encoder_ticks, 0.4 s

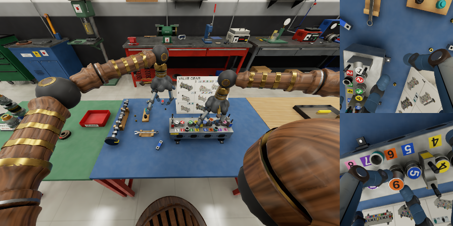R joints 88 102 -96 131 95 -78 32, 471 -447 146, 0 0 -100, 99 16 0, 25, tips 0 -22 179, 116 0 177, 0 22 178, -122 0 175. L joints 1 96 -86 77 94 -95 -66, 667 -186 221, 0 0 -100, 79 61 0, 42, tips 0 31 179, 146 0 157, 0 -31 179, -146 0 157. Torso joints 266. Base. Head -20 45. Camera 112 -32 693, 66 -24 -71, -35 -94 0
3054,3212,960,3534,3133,1163,2409,25,0,-22,179,116,0,177,0,22,178,-122,0,175,2059,3135,1066,2926,3120,970,1299,42,0,31,179,146,0,157,0,-31,179,-146,0,157,266,0,0,2048,1818,2562

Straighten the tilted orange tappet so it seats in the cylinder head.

3050,3197,938,3535,3107,1170,2415,10,0,-17,176,115,0,177,0,14,174,-129,0,171,2059,3135,1066,2926,3120,970,1299,43,0,31,179,145,0,158,0,-31,179,-145,0,157,266,0,0,2048,1818,2562
